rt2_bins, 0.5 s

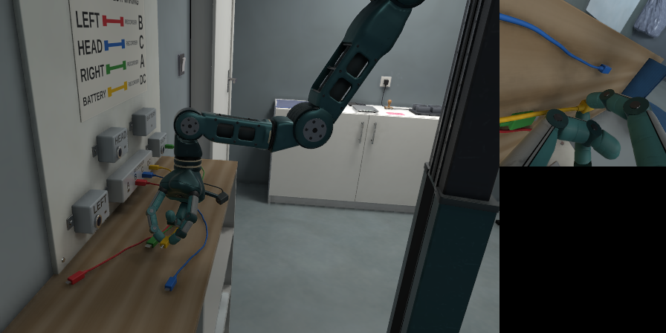R 451 306 47, -6 73 -68, -5 68 73, 22, tips 0 29 105, 12 7 149, -13 7 149. Base. Camera 128 901 455, 25 -91 -35, -96 -28 6

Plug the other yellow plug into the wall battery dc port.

0 148 89 173 128 126 70 243 128 128 128 128 128 128 128 128 128 128 128 128
